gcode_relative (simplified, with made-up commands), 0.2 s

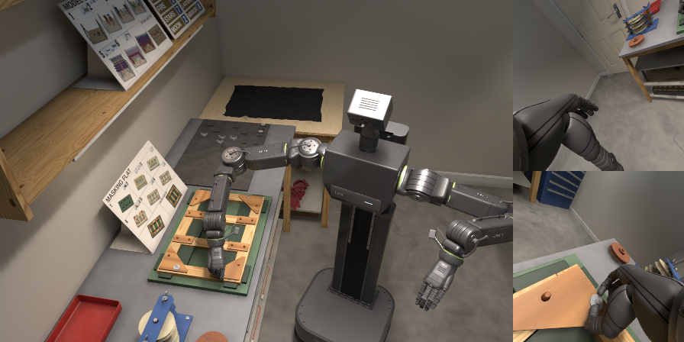R 547 -329 43, -1 0 -100, 83 56 -1, 10, tips 15 23 91, 15 53 92, 5 38 54, -8 35 48, -18 35 44. L 421 331 226, 0 0 -100, -96 26 0, 81, tips 13 10 103, 18 -89 104, 3 -90 105, -11 -90 102, -24 -88 86. Base. Camera 1301 313 1243, -68 -43 -60, -51 86 -3

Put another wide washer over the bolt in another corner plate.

T1 G91 G1 X0.0 Y0.0 Z0.0 A0.0 B0.0 C0.0 S9.3
T1 M100 (thumb) 0.2 -5.7 2.4
T1 M100 (index) -1.0 6.1 2.0
